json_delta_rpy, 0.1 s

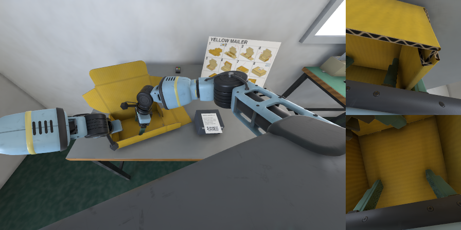R 535 22 17, 0 38 -92, 100 1 0, 88. L 549 142 27, 46 1 -89, 1 100 2, 20. Base. Head -21 52. Camera 162 -27 540, 57 -22 -79, -36 -93 0

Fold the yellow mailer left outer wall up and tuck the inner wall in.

{"left": {"position": {"x": 0.1, "y": 0.5, "z": 0.3}, "grip": 0.11}}
